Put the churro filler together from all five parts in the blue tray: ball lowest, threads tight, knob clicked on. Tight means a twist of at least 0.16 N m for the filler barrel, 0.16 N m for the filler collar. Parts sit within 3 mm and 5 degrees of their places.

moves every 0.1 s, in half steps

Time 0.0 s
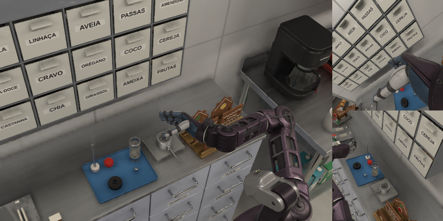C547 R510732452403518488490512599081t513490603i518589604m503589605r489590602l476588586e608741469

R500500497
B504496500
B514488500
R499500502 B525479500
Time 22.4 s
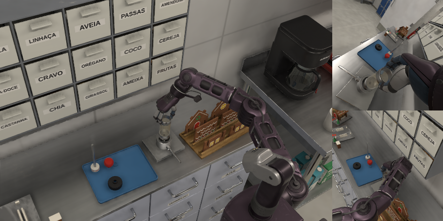C547 R515786505500600500415500447036t512515604i521564606m505563605r492535547l482534543e588747484

R498506496
R498506496
R498508496
R501508496
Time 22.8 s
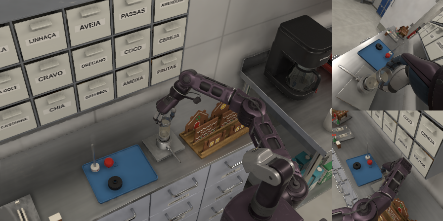C547 R515788505500600500415500447036t512515604i521564606m505563605r492535547l482534543e589748484

R500508497
hold
R500498497
hold
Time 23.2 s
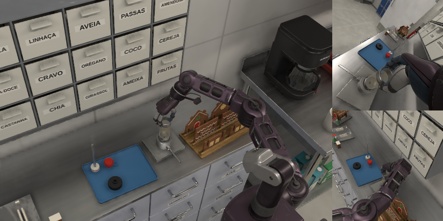C547 R515788505499600500415500447036t512514604i521563606m505563605r492535547l482534543e589749484

Rt503523494i498488497r500501500l500501500
hold
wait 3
R498498496500506500500t504529492i498485497m500487496
R498498496498512499500t504530491i498484496m500486496
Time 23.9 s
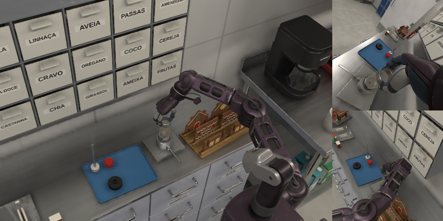C547 R515788505500600500414500448036t512514604i520563605m505563605r492536547l481535543e589749484

R498498496500524497500
R498498496501538498500
R500498497503568500500
R500498497502592501500e563454503
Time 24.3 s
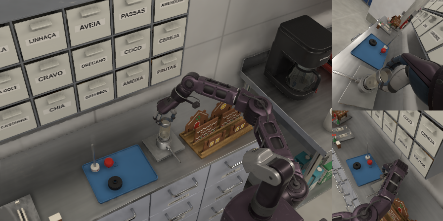C547 R515788505501600500404501473036t513514604i520563605m505562605r492536547l481535543e596746485

R501498496500602503500e545426493
R499498494499602502500
R499498494499600502500
R498498496499598502500
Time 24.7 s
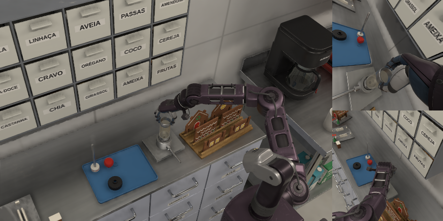C547 R515789505500600500408501540036t512514604i520563605m505563605r492536547l481535543e601732483

R498498496500600500500
R498498496500608500500
R498498496500616500500
R498498496501620498500
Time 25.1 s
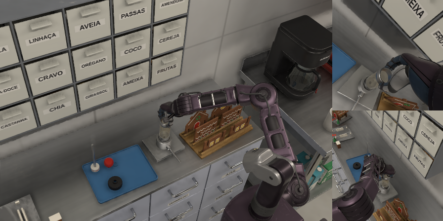C547 R515789505499600499458501591036t512514604i520563605m505563605r492536547l481535543e590723477

R497498497501620498500e401498463
R497500497501620498500e392502452
R498500496501610498500e393500441
R497498497501570498500
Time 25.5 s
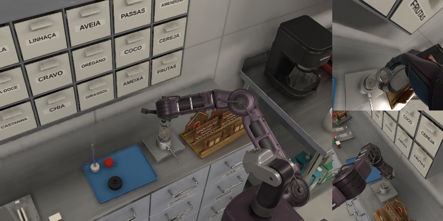C547 R515789505499600500534501594036t512514604i520563605m505562605r492536547l481535543e571723469

R497498497
hold
hold
Ri498486497m500487496
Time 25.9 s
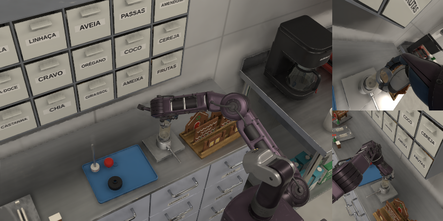C547 R515789505499600500546500589036t511514604i520563605m505562605r492536547l481535543e567723466

Rt503515497i499493499m500494498
R497500497498498499500t500499500i500501500m500500501
R497500497498488499500t500497500i500502500m500502500e504492498
R497500497498474499500t500496500i500504500m500504500
R498498496500444500500t501493500i500509500m500508499r500500501l500499502
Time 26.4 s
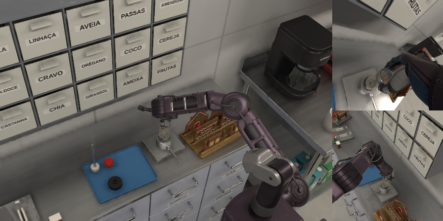C547 R515789505500600500538500592041t511511604i520565605m505565606r492536547l481535543e568722466

R499498494500416500500i500507500m500508499r500497503l500499503e574486536
R501498496500398500500t501497500i500503500m500504500r500498505l501498505e594504552
R503498497500396500500t501501500r500499503l500499503
R501500498500396500500m500499500r500500502l500500503
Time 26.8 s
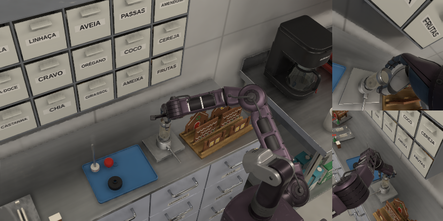C547 R515789505500600500477500597052t512506604i520571605m505571605r492534552l482533547e584721475

R500498497500396500500r500500502l500500501
R498498496500394500500l500500501
R500498497499396502500l500500501
R500500500499400502500r500500502
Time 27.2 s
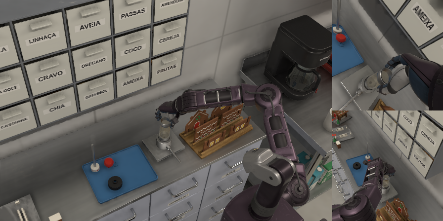C547 R515789504501600500419501558050t512508604i520571605m505571605r492534553l481534548e598728481

R499500502500404500500r500500502l501499502e523562522
R498500499500402500500
R498498499500398500500
R500500497500396500500
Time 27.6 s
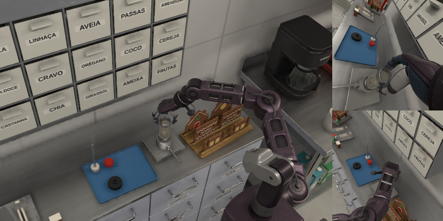C547 R515789505501600500400501496050t512508604i520571605m505571605r492534555l482533550e600741485

R500500497500396500500
R499500494499426502500
R499500494499464502500
hold
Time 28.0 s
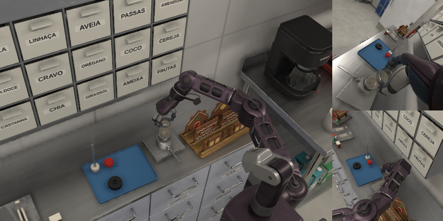C547 R515789505500600499415499448050t512508604i520571605m505571605r492534555l482533550e589749484

hold
hold
R497498497501502498500t500505500i500495500m500495500
R497498497
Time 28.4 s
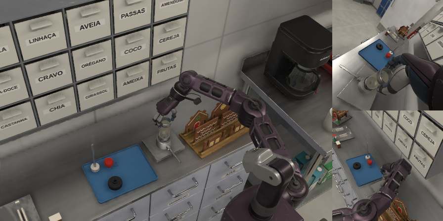C547 R515789505500600500415500447049t512508604i520570605m505570605r492534555l482533550e589749484

R500498497501504498500t500505500i500495500m500495500e503490500
R500500497500506500500t500504500i500495500m500495500
R500498497500510500500t500499500i500495500m500495500
R500498497500518500500i501500500m500495500
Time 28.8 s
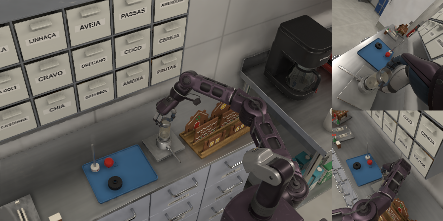C547 R515789505500600500413500451040t512512605i520564605m505564605r492534555l482533550e590747484

R500498497500536500500t501511499i500496500m500496499r500500499l500500499
R501500498502556501500t502524495i499492498m500492497r500500498l500500498
R501500498502578501500t503532492i498485497m499487495e554460503
R500498497502594501500t503529492m499486495r500500497l501500498
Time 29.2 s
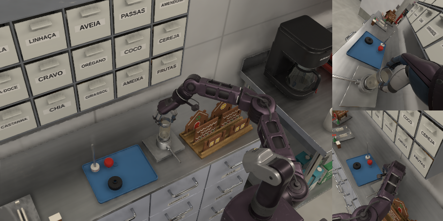C547 R515789505501600500401501484037t512514604i520564605m505564605r492534554l482533549e598743485

R498498496500600500500t503529491i498483496m499483494l501501498
R498498496499598502500m500483495r500500498e496416476
R500498497499598502500t502529491r500500498l500500498e479424472
R500498497499602502500m500484495r500500498l500500498e465450476
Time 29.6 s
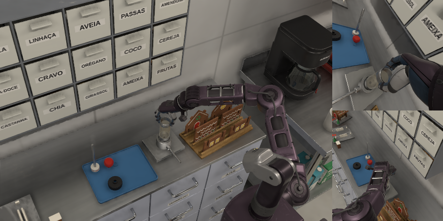C547 R515789505501600500413501549036t512515604i520563605m505563605r492534551l483533547e599728481

R500498497500604500500
R500498497500608500500r500500498l500500498e437488482
R500498497500612500500
R500500497500614500500e410494467
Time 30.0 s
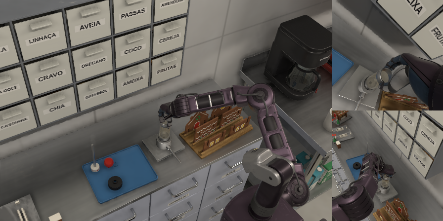C547 R515789505500600499467501594036t512514604i520563605m505563605r492534549l482533544e588724477

R500500497501614498500r500501499l500501499
R500500497501614498500e396500447
R500500497501594498500e407496444
R498498496502554501500
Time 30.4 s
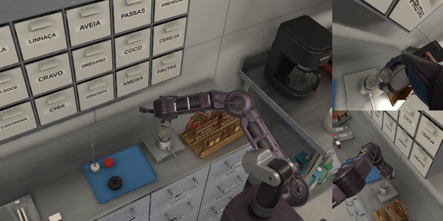C547 R515789505500600499539501592036t511514604i520562605m505563605r492534548l482534543e569724468

Rt504530491i498485497r499501499l500501499
Rt505527492i498487497m500485495
Rt505526493m500486495
Rt503521495i499489498m500488497r500501499
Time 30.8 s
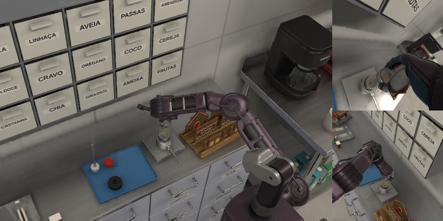C547 R515789505499600500546500589036t512514604i520562605m505563605r491535547l482535543e567723466

hold
R498498496
R497498495
hold
Rt503523495i498488497m500487496
Rt503526493i498486496m499486495
Rt503528492i498485496m499484495
Rt503524494i498487497m500487496
R497498495500498500500t501509499i499495500m501495499
R498498496500496500500t500499500i500501500m501501500
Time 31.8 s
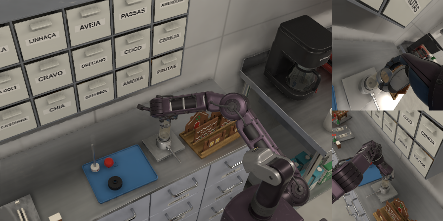C547 R515789505499600500546500589036t512514604i520563605m505564605r492536547l482535542e567723466

R497498495500488500500t500497500i500503500m500503500
R498498496500476500500t500495500i500505500m500505500
R500500497500446500500t501493500i500507500m500507500r500500501l500499501
R500500497500418500500t501495500r500498505l500498504
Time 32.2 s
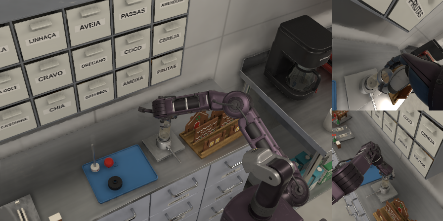C547 R514789505500600500529500596046t512510604i520568606m505569606r492536547l482535543e571721468

R501498496500400500500t501498500i500503500m500502500r500499504l500499503e588498544
R501498496500398500500r500499506l501499505e596518551
R501500498500396500500
R501498498500396500500i500499500r500499504l501499503
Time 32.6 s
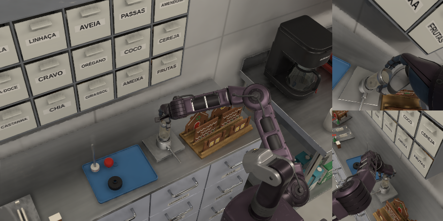C547 R515789504500600500462501592051t513507604i520571606m505571606r492534553l482533548e588723477

R500498497500394500500r500500502
R500498497500396500500l500500502
R500500500499400502500r500500501l500500501e542550524
R500500500499404502500
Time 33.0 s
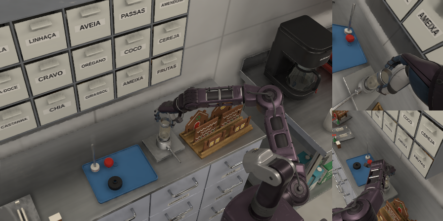C547 R515789504501600500411501546051t513507604i520571606m505571606r492534555l482533550e600731482

R498500499499402502500
R498500499500398500500
R498500499500396500500e455562504
R500500497500394500500
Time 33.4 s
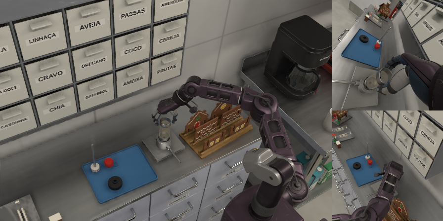C547 R515789505501600500402501480051t513507604i520571606m505571606r492534556l482533550e597744485

R499500494499422502500
R499500494499462502500
hold
hold
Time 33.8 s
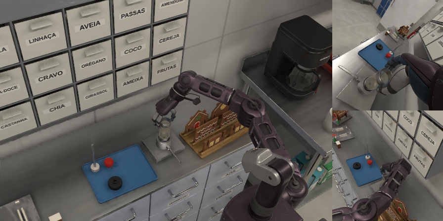C547 R515789504500600499415499447051t513507604i520571606m505571606r492534556l482533550e589748484

hold
hold
hold
hold
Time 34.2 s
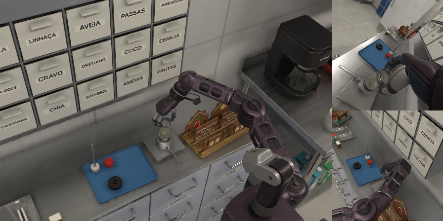C547 R515789504500600499415500448051t513507604i520571606m505571606r492534556l482533550e588748484

R500498500
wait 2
R498500496
hold
Rt500505500i500495500m500495500
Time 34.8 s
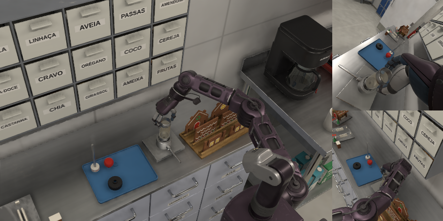C547 R515789505500600499415500448051t513507604i520571606m505571606r492534556l482533550e588748484

hold
R500498497501502498500t500505500m500495500
R500498497501504498500t500504500i500495500m500494500
R500498497502508501500t500499500i500494500m500494500
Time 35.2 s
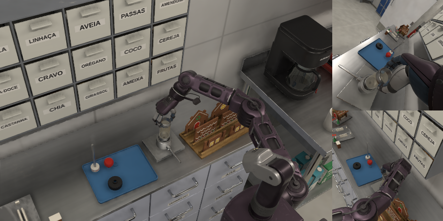C547 R515789505501600500414501449041t513512605i520565606m505565606r492534556l482533550e588748484

R500498497502512501500m500494500
R501500496500520500500t500507499i499496499m500496498
R501500498500538500500t501521496i498492498m500492497r500500498l500500498e533482507
R501500498500560500500t503530493i498487497m499487495
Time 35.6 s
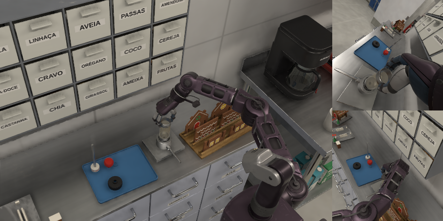C547 R514789505501600500408500462038t512512604i520563605m505562605r492534555l482533550e593747485

R501498498500582500500t503530492i498485496m499486495r500500497l501500498
R500498497500596500500t503530492i498483496m499484495l501501498e542436493
R498498496502600501500r500500498
R498498496500600503500r500500498l500500498
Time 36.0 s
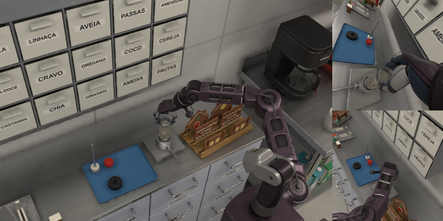C547 R515789505501600500402501521036t512514604i521562605m504562605r492534552l483533547e600735484

R498498496499600502500t503530491r500500498l500500498
R498498496499600502500e461452475
R498498496500604500500r500500498l500500498e450478482
R498498496500610500500
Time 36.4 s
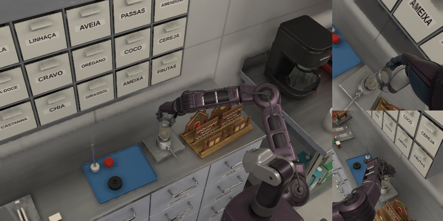C547 R515789505500600499437501578036t511514604i521562605m504562605r492534550l482533545e594725479

R498498496501614498500
R498498496501614498500r500501498l500501499e407494465
R498500496501612498500e402502458
R498500496501612498500e395500445
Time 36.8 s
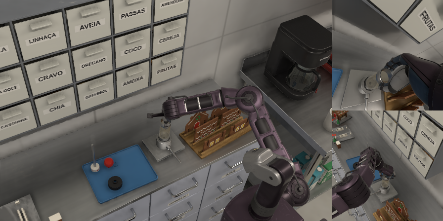C547 R515789505499600499508501600036t511514604i521562605m504562605r492534548l482534544e578724473

R497500495501588498500e412498446
R497498495500546500500
Rt506530491r499501499l500501499
hold
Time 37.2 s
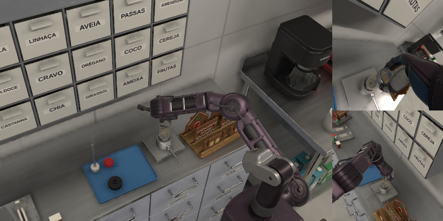C547 R515789505499600500545500589035t510514604i521562605m504562605r492535548l482534543e567723466

R497498495498502499500
hold
hold
R497498495500498500500t504522495i498489497m501489496
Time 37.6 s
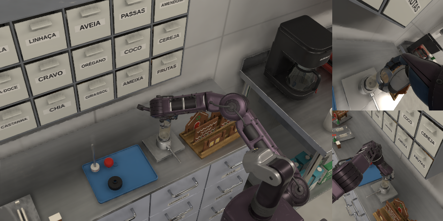C547 R515789505500600500546500589035t511514604i521562605m504562605r491535547l482535542e567724466

R497498495500496500500t501506499i499497499m500497499
R497498495498488499500t500499500i500501500m500501500
R497498495498474499500t500497500i500503500m500503500
R497498495498444499500t500495500i500505500m500505500e541478513
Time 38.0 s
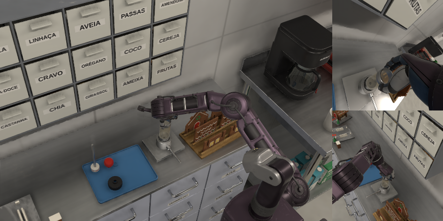C547 R515789505500600500538500592040t511511604i521564605m504564606r491535547l482535542e568723467

R498500496500416500500t501493500i500509500m501509500r500498502l500499501e571484533
R501500496500398500500t501496500i500506500r500499505l500498504e594502549
R501498496499396502500t501499500m501503500r500499504l500499503e600522554
R500500497499396502500t501501500i499500500r500500503l501499505
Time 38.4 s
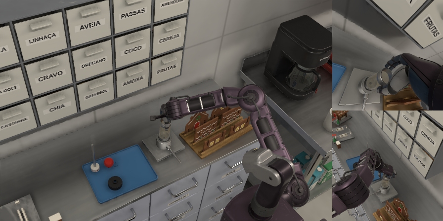C547 R515789505500600500477500597053t512506604i521571605m505572606r491534551l481533545e584722475

R500498497500396500500r500500502
R500500497500394500500t501501500l501499503
R500498497500396500500r500500502
R501500498499402502500l500500502e539550525
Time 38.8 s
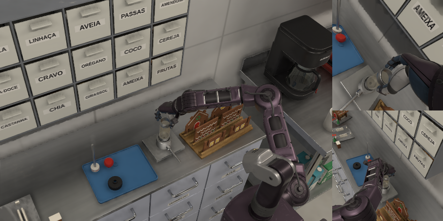C547 R515789504501600500419501558051t512507604i520571605m505571606r491534553l482533549e598729481

R500500500500406500500r500500502
R498500499500404500500
R498500499498400499500
R500500497497396500500r500500501e452560505
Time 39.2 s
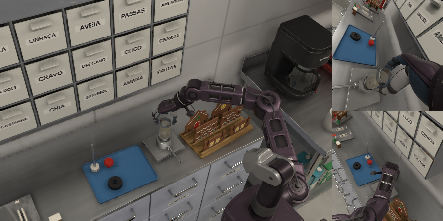C547 R515789505501600500400501497051t513508604i520571605m505571606r491534555l482533550e599742485

R498500496499396502500
R498498496500422503500
R499500494
R501500496501490498500
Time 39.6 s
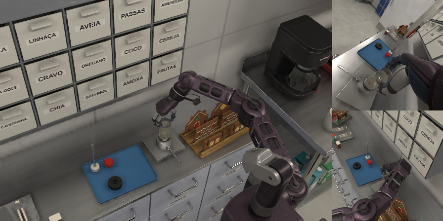C547 R514789505500600499415499448051t513508604i520571605m505571606r491534555l482533550e589748484

hold
hold
Rt500506500i500495500m500495500
R498498499500502500500
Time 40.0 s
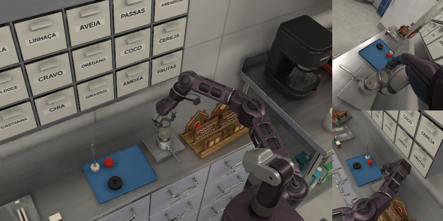C547 R515789505500600500415500447049t513508604i520570605m505570606r491534555l482533550e588748484

R500498497500504500500i500495500m500495500
R500498497502506501500t500501500i500495500m500494499
R500498497502510501500t500499500i500495500m501494500
R498498496500518500500i500495500m501495500
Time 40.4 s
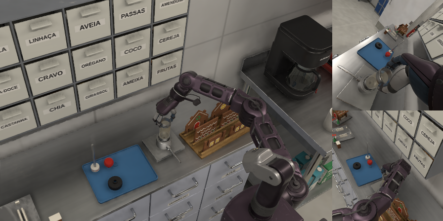C547 R515789505500600500413500451040t512511604i520564605m505563605r491534555l482533550e590748484

R500498497500536500500t500505500i500498500m500498500
R501498498500556500500t502519497i499494499m499494498r500500498l500500498e549476507
R501500498500578500500t503530493i499489498m499489496l501500498
R500498497500594500500t504531492i499486497m500487495r500500497
